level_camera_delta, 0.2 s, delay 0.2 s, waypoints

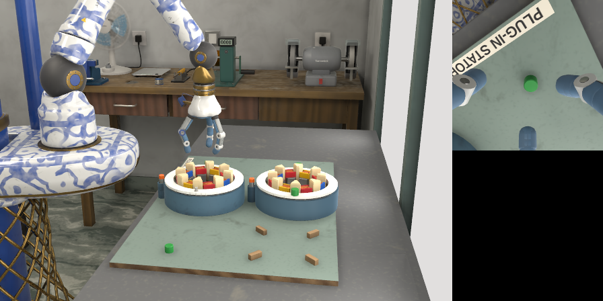R -62 458 1441, 0 100 0, 96 0 30, 67, tips 0 -50 147, 32 19 147, -32 19 147. Base. Camera 528, 0 31 95, 100 1 0

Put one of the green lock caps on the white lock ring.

R500524502501501500467t500519500i486492500m513492500 B500500500
